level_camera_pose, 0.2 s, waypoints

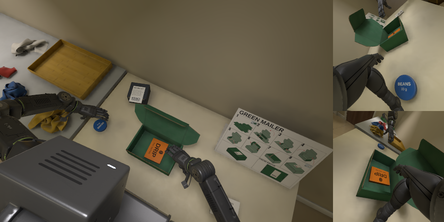R 51 895 189, -11 99 -1, -64 -7 76, 81, tips 13 -31 89, 17 110 89, 3 111 91, -11 111 88, -26 105 70. L -387 933 431, 4 100 0, -100 4 6, 81, tips 13 31 89, 18 -110 90, 3 -110 91, -11 -111 88, -26 -105 69. Base. Camera 1036, 1 89 46, 100 -1 0
R513724297489599499436493576081t500500500i500500500m500500500r500500500l500500500 L403733358504600500400504506081t500500500i500500500m500500500r500500500l500500500 B500500500

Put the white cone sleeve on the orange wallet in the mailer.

R524722288489599500450494587080r500500501l500500501 L404733358504600500400504508081i501499501r500501500
